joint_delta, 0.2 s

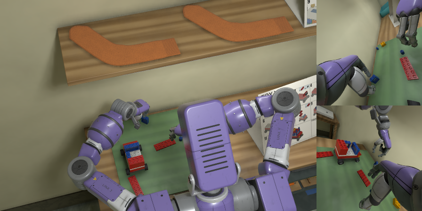R joints 146 37 -121 130 55 -48 74, 449 -28 893, 1 0 -100, 81 58 0, 75, tips 15 2 124, 24 91 125, 6 92 125, -10 40 66. L joints 113 43 -80 90 84 -54 -12, 614 106 898, 12 4 -99, -56 83 -3, 16, tips 15 -25 123, 16 -68 125, 6 -43 73, -10 -40 65. Torso joints 347. Base. Camera -371 313 2361, 57 -16 -81, -28 -96 0

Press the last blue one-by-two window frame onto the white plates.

R500500499496507504494501t500500500m500500500r500500499 L493431480434406521601499t500500501i500501500m500500501r500500500
